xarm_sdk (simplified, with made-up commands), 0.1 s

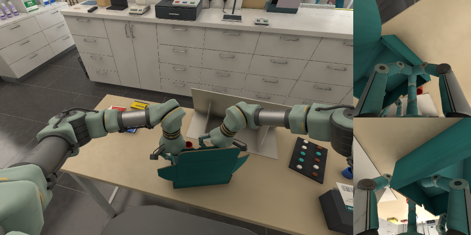R 537 -24 43, -2 28 -96, -73 65 20, 44, tips 0 -30 133, 26 15 133, -26 15 133. L 445 113 70, -8 -5 -100, -6 100 -5, 0, tips 0 7 131, 6 -3 131, -5 -2 131. Base. Camera 103 19 672, 68 16 -71, 23 -97 0
right.set_servo_cartesian([537.4, -24.0, 43.2, 168.0, 11.2, -133.9])
right.set_gripper_position(262)
right.move_thumb(0.0, -30.1, 133.0)
right.move_index(25.6, 14.7, 132.8)
right.move_middle(-26.1, 14.9, 132.8)
left.set_servo_cartesian([444.8, 112.6, 69.5, -177.3, -4.5, -176.9])
left.set_gripper_position(0)
left.move_thumb(0.0, 6.5, 130.8)
left.move_index(5.9, -3.3, 131.0)
left.move_middle(-4.6, -2.4, 131.3)
base.move(0.0, 0.0, 0.0)

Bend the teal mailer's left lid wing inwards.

right.set_servo_cartesian([520.5, -33.6, 43.0, 167.9, 11.2, -140.4])
right.set_gripper_position(263)
right.move_thumb(0.0, -29.8, 132.8)
right.move_index(25.9, 14.8, 132.9)
right.move_middle(-25.7, 15.4, 133.0)
left.set_servo_cartesian([442.7, 114.1, 56.8, -177.3, -5.2, -176.9])
left.set_gripper_position(59)
left.move_thumb(0.0, -6.8, 120.9)
left.move_index(-12.2, 7.9, 114.1)
left.move_middle(15.3, 8.4, 113.4)
base.move(0.0, 0.1, 0.0)
